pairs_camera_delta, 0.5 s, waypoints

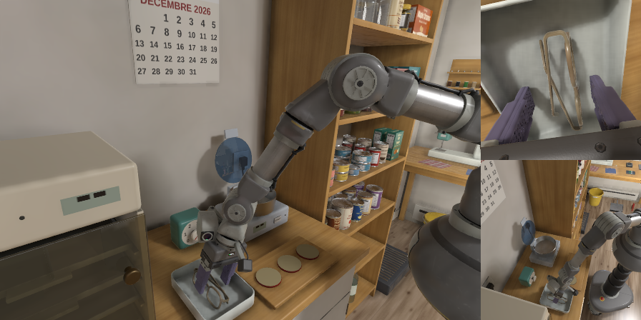R -68 304 669, -30 90 30, -75 -3 -66, 68. Camera 1439, 2 -95 -32

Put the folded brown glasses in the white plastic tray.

position x=+11 y=-32 z=-10 rotation rx=+0.1 ry=+0.0 rz=-0.1 grip=+1
